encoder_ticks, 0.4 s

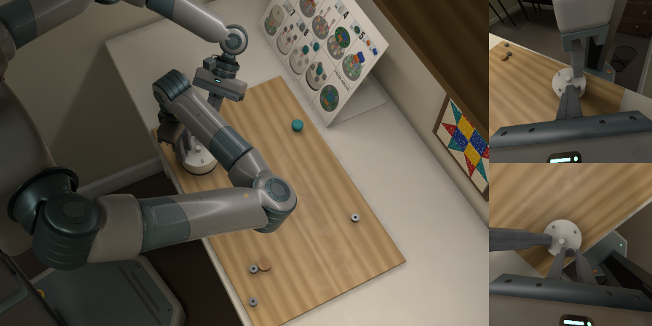R joints 62 17 -82 118 -114 102 157, 437 0 72, 0 0 -100, -87 -50 1, 25. L joints 80 17 -108 74 132 -78 -110, 507 6 73, -64 -31 -70, -43 90 0, 0. Torso joints 775. Base. Camera 34 -846 1534, 30 42 -86, 80 -61 -2
2753,2240,1119,3389,750,3208,3830,25,2958,2243,821,2889,3556,1164,796,0,775,0,0,2048

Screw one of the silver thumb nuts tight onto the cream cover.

2812,2244,1052,3389,779,3146,3341,25,2957,2243,819,2890,3551,1168,798,0,775,0,0,2048
